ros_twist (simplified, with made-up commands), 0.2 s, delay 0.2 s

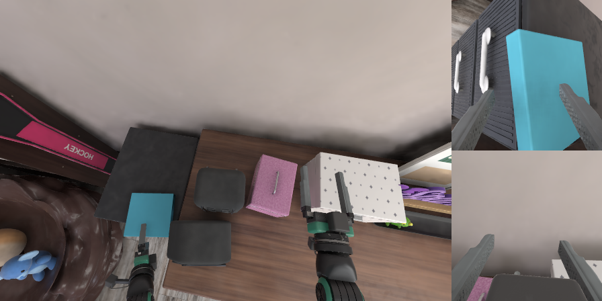R 376 -233 1025, 99 -9 -14, -10 -99 -11, 80. L 199 299 715, 64 34 -69, 74 -1 68, 80. Base. Camera 256 2 1478, 36 1 -93, 3 -100 0

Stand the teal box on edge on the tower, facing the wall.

right_twist: {linear: {x: 0.000, y: 0.000, z: 0.000}, angular: {x: 0.00, y: 0.00, z: 0.00}}
right_gripper: {position: 0.080}
left_twist: {linear: {x: 0.057, y: 0.002, z: -0.030}, angular: {x: 0.01, y: -0.20, z: -0.01}}
left_gripper: {position: 0.080}
cmd_vel: {linear: {x: 0.000, y: 0.000}, angular: {z: 0.00}}
